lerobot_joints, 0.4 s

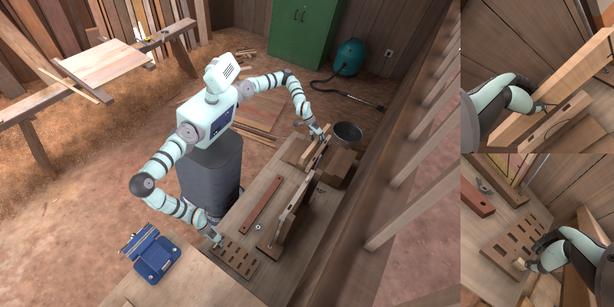R joints 80 100 -119 120 12 -29 110, 397 -421 88, 0 0 -100, 100 0 0, 21, tips 13 23 105, 18 56 105, 4 57 106. L joints 48 82 -38 121 71 -74 78, 524 304 248, 12 0 -99, -99 0 -12, 17, tips 12 -33 104, 18 -62 105, 3 -63 105. Torso joints 215. Base. Camera 710 -736 1286, -38 51 -77, 80 60 0
{"right_j1.pos": 79.6, "right_j2.pos": 100.1, "right_j3.pos": -119.4, "right_j4.pos": 120.4, "right_j5.pos": 11.7, "right_j6.pos": -28.6, "right_j7.pos": 109.7, "right_grip.pos": 27, "right_thumb_x.pos": 12.8, "right_thumb_y.pos": 22.5, "right_thumb_z.pos": 104.6, "right_index_x.pos": 17.7, "right_index_y.pos": 56.2, "right_index_z.pos": 105.2, "right_middle_x.pos": 4.0, "right_middle_y.pos": 57.0, "right_middle_z.pos": 105.6, "left_j1.pos": 47.9, "left_j2.pos": 81.7, "left_j3.pos": -38.0, "left_j4.pos": 120.7, "left_j5.pos": 71.3, "left_j6.pos": -74.4, "left_j7.pos": 78.4, "left_grip.pos": 22, "left_thumb_x.pos": 12.2, "left_thumb_y.pos": -32.5, "left_thumb_z.pos": 104.4, "left_index_x.pos": 17.9, "left_index_y.pos": -62.2, "left_index_z.pos": 105.0, "left_middle_x.pos": 3.2, "left_middle_y.pos": -62.8, "left_middle_z.pos": 105.0, "t1.pos": 214.8, "forward.pos": 0.0, "left.pos": 0.0, "turn_left.pos": 0.0}

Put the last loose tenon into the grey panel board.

{"right_j1.pos": 71.6, "right_j2.pos": 94.0, "right_j3.pos": -117.6, "right_j4.pos": 114.7, "right_j5.pos": -2.3, "right_j6.pos": -29.4, "right_j7.pos": 124.2, "right_grip.pos": 27, "right_thumb_x.pos": 12.1, "right_thumb_y.pos": 22.1, "right_thumb_z.pos": 104.6, "right_index_x.pos": 17.6, "right_index_y.pos": 56.2, "right_index_z.pos": 105.2, "right_middle_x.pos": 4.0, "right_middle_y.pos": 57.1, "right_middle_z.pos": 106.3, "left_j1.pos": 47.9, "left_j2.pos": 81.6, "left_j3.pos": -38.1, "left_j4.pos": 120.7, "left_j5.pos": 71.1, "left_j6.pos": -74.4, "left_j7.pos": 78.5, "left_grip.pos": 3, "left_thumb_x.pos": 12.4, "left_thumb_y.pos": -46.5, "left_thumb_z.pos": 99.0, "left_index_x.pos": 17.8, "left_index_y.pos": -55.1, "left_index_z.pos": 103.7, "left_middle_x.pos": 3.4, "left_middle_y.pos": -55.8, "left_middle_z.pos": 102.9, "t1.pos": 215.7, "forward.pos": 0.0, "left.pos": 0.0, "turn_left.pos": 0.0}
